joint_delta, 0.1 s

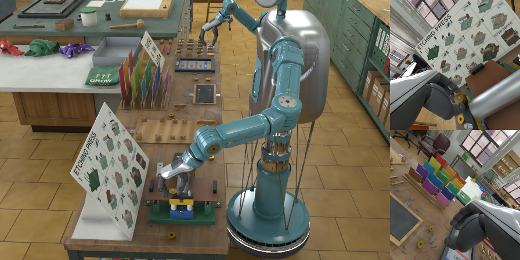R joints -11 54 44 136 65 -95 18, 345 -419 211, 0 0 -100, 100 0 0, 27, tips 14 26 124, 21 68 125, 4 68 125. L joints 22 78 -13 61 90 -52 -22, 444 685 119, 0 1 -100, -99 -16 0, 15, tips 16 -31 124, 24 -66 126, 5 -57 123. Torso joints 351. Base. Camera 341 1636 949, 3 -85 -53, -100 -4 0

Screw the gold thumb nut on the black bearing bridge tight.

R500500500499500501499501t500500500i500500500m500500500 L503499498505500495503503t508502500i500499500m499498501 B500500500
